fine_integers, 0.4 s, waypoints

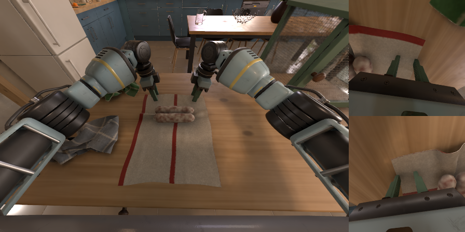R 667 -97 816, 0 22 -98, -100 -1 0, 36. L 673 93 815, 0 -19 -98, 100 1 -1, 36. Base. Head 0 50. Camera 225 0 1190, 64 0 -76, 0 -100 0
66684,-9661,81612,-21158,20989,2331,3560,67291,9302,81487,21147,21268,-2142,3598,0,0,0,24,8712

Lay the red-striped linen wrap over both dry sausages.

66665,-9638,81193,-21163,20991,2335,3560,67300,9316,81241,21161,21281,-2190,3614,-13,-2,0,33,8710
